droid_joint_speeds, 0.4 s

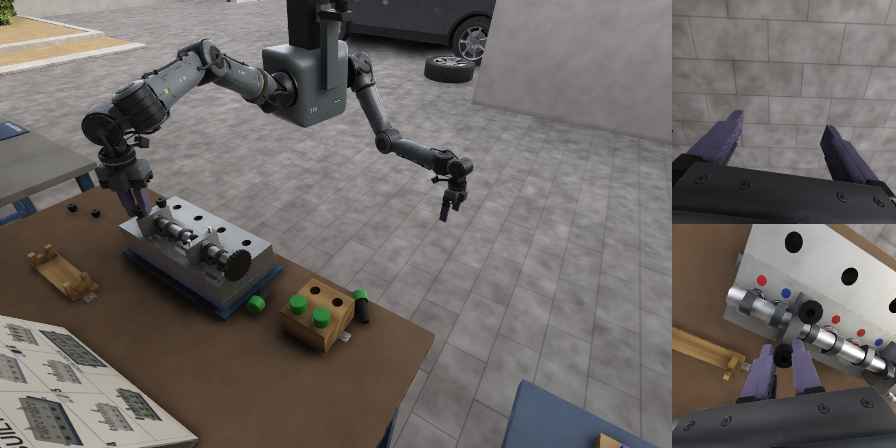R joints -25 128 -35 46 -66 68 103, 264 -823 1032, 0 0 -100, 70 72 0, 23. L joints 34 -4 -5 64 -1 -98 7, 614 183 667, 0 0 -100, 0 100 0, 94. Torso joints 276. Base. Camera 1066 -1024 1526, -53 59 -61, 74 67 1

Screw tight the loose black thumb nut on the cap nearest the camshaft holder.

[-0.12, -0.05, 0.12, -0.17, -0.23, 0.02, 1.82, 0.87, 0.00, 0.00, 0.00, 0.00, 0.00, 0.00, 0.00, 0.00, -0.001, 0.000, 0.000, 0.000]
